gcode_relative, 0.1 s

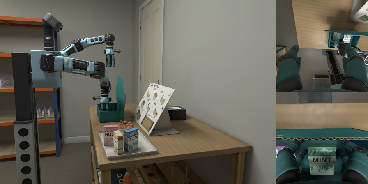R 417 66 23, -6 0 -100, 5 100 0, 94, tips 19 -55 131, 19 55 131, -19 52 131, -19 -53 131. L 498 215 390, 0 0 -100, 0 -100 0, 112, tips 19 66 131, 19 -66 131, -19 -66 131, -19 66 131. Base. Camera 181 -1482 414, 31 94 -14, 95 -31 1

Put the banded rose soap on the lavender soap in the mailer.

T1 G91 G1 X-0.2 Y-0.5 Z0.0 A0.0 B0.0 C0.0 S94.0
T1 M100 (middle) 0.0 1.0 0.0
